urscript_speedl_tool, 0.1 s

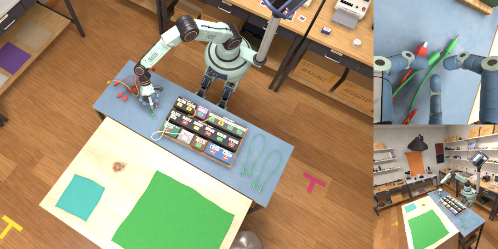R -187 1592 783, 16 84 -52, -71 -27 -66, 25, tips 0 -21 133, 18 10 132, -18 10 132. Base. Camera 1626, 2 92 38, 100 -2 0

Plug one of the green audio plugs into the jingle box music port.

speedl(in_tool([0.050, 0.036, 0.098, 0.10, -0.13, -0.01]), a=5)
rq_move(210)
set_thumb([0.000, 0.000, 0.000])
set_index([0.000, 0.000, 0.000])
set_middle([0.000, 0.000, 0.000])
set_base([0.000, 0.000, 0.00])
